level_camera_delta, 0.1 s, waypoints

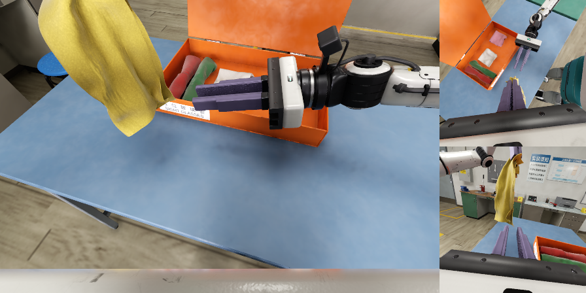R -33 255 288, -97 20 11, 11 0 99, 23. L -134 66 278, 39 91 17, 40 0 -92, 3. Base. Head 0 55. Camera 462, 0 82 57, 100 0 0

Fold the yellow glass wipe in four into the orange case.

R498500500500501501500 L500500500500498500498 B500500500
